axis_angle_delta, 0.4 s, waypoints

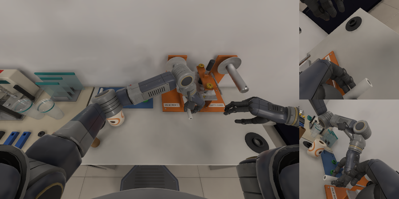R 314 -339 262, 24 41 -88, 44 76 47, 49, tips 15 15 125, 24 79 126, 6 79 125, -10 40 66, -21 39 59. L 395 -204 171, 0 14 -99, 0 99 14, 15, tips 15 -31 124, 23 -61 125, 6 -60 125, -10 -43 56, -22 -42 51. Base. Head 0 54. Camera 106 -2 671, 58 0 -81, 0 -100 0

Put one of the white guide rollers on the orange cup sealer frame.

right position: 0.0 0.0 0.0; gripper: 4.9; thumb: 0.0 -0.1 0.0; index: 0.0 0.0 0.0; middle: 0.0 0.0 0.1; ring: 0.0 0.0 0.0; little: 0.0 0.0 0.0
left position: 1.0 -0.2 -0.1; rotation: 0.03 -0.59 -0.81 3.4; gripper: 0.0; thumb: 0.1 -1.3 -0.4; index: -0.1 0.5 -0.2; middle: -0.1 0.8 -0.3; ring: 0.0 0.0 0.0; little: 0.0 0.0 0.0
base: 0.0 0.0 0.0
